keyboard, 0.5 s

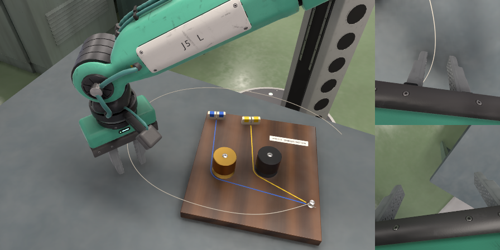R -187 247 763, 0 100 0, 29 0 -96, 110. L -116 463 344, 1 100 0, -86 1 -51, 32. Camera 1340, -2 73 68, 100 2 0

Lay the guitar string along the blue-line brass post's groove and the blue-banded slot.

L> d3 f3 w2
